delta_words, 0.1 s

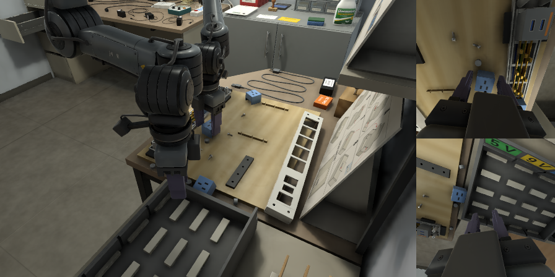R -68 407 363, 0 100 0, -1 0 -100, 31. L -14 485 662, 0 100 0, -72 0 70, 56. Base. Camera 531, -2 63 78, 100 3 0

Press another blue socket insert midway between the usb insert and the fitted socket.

R right 0 L down 5 close 40 B500500500
